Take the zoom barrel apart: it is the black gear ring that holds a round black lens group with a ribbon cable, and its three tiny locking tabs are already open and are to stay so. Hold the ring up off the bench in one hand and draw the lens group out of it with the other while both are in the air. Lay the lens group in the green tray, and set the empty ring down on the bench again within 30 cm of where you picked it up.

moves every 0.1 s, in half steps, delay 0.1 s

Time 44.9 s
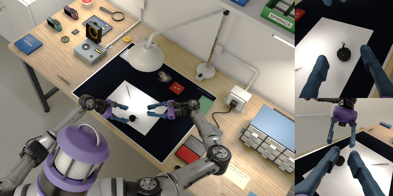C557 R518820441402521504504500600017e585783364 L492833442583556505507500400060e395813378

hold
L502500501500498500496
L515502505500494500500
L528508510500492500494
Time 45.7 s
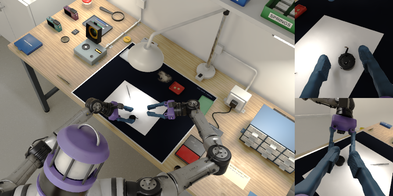C557 R518820441402521504504500600017e585783364 L499840443582556511513499401054e401812377

L506522502
L503514499
hold
L500502500
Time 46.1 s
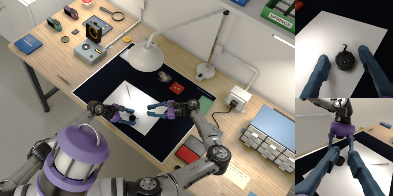C557 R518820441402521504504500600017e585783364 L500844444582556511514500401054e404813376

hold
L502498501500500500470
hold
L500500500
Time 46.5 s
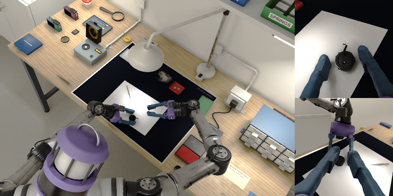C557 R518820441402521504504500600017e585783364 L501844444582556511514500401052e404813376

hold
hold
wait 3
R499500502 L500482500
R497500503 L500462500
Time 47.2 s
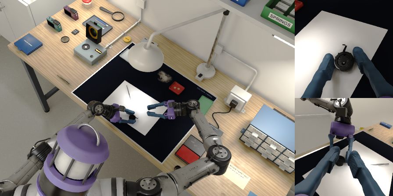C557 R518820441402521504504500600017e585783364 L501844444582556511514500401034e404813376

R492500504 L500442500500502500500
R492498506 L500432500500504500500
R494498506 L500438500500504500500
R496500505 L500452500e501486509
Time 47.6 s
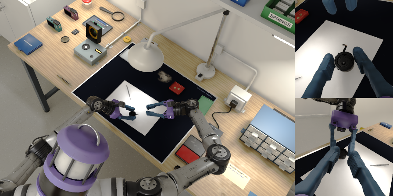C557 R516820442402521504504500600017e585784365 L501834444582556511513500401034e402810379

L500466500500502500500
R497500501 L500478500500502500500
L500490500
hold
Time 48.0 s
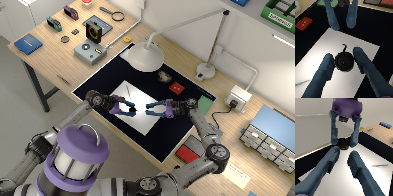C557 R516820443402521504504500600017e584784366 L501824444582556509511500401034e402807381

hold
R487502500
R475506499e496500505 L500500500
R466508501500502500500e495500507
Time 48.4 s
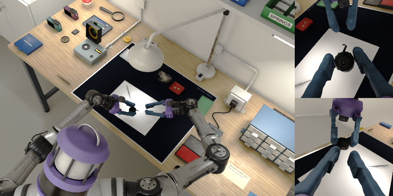C557 R514820443402521504504500600017e584784366 L501824444582556509511500401034e402807381

R461508503e495500509
R466508501
R476506502
R485504501
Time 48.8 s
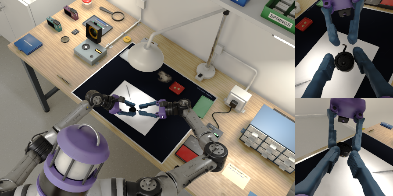C557 R507822443402521505505500600017e583784368 L501824444582556509511500401034e402807381

R491502501
hold
hold
R500500500500500500483
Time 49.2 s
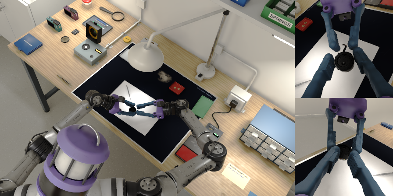C557 R504823443402521505505500600017e582785369 L501824444582556509511500401034e402807381

hold
hold
R500500500
hold
